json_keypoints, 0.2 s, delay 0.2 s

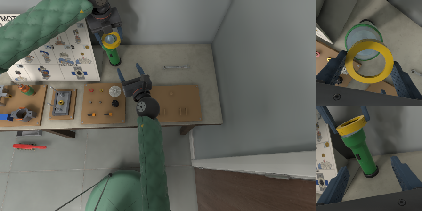R 700 -72 138, 87 46 -18, 44 -89 -14, 72. L 805 5 193, 0 0 -100, 41 -91 0, 74. Camera 332 -200 789, 31 -1 -95, 5 -100 2
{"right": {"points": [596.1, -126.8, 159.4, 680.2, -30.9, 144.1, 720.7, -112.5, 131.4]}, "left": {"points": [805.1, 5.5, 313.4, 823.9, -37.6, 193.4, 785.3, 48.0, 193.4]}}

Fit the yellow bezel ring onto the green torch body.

{"right": {"points": [625.0, -82.9, 145.7, 699.9, 13.4, 105.2, 745.9, -66.3, 105.3]}, "left": {"points": [805.3, 6.7, 313.1, 823.1, -33.5, 193.1, 787.0, 46.7, 193.2]}}
